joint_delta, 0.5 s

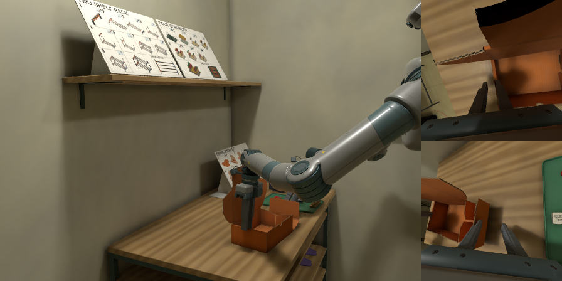R joints 25 42 -49 109 45 -58 64, 571 -161 902, 38 42 -83, -15 -85 -50, 56. L joints 48 28 -59 86 47 -94 35, 641 204 913, 6 7 -100, -18 -98 -8, 23. Torso joints 904. Base. Camera 188 1375 1412, 45 -88 -13, -89 -45 -2

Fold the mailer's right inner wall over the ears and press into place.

R505393493452482560516501 L494498496493491511501501 T499 B500500500
